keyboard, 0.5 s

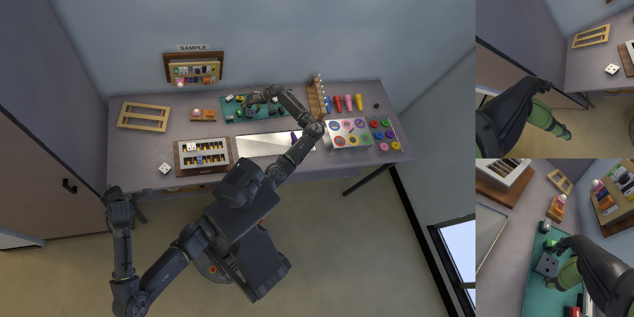R 222 1324 932, 0 100 1, -99 0 11, 56, tips 15 11 124, 24 82 125, 6 82 125, -10 40 66, -22 39 60. L -317 1071 301, 0 100 0, 63 0 -77, 96, tips 15 12 123, 21 -106 124, 4 -106 125, -13 -107 122, -28 -104 102. Base. Camera 1377, 10 90 42, 99 -11 0

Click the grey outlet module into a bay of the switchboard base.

R> f6
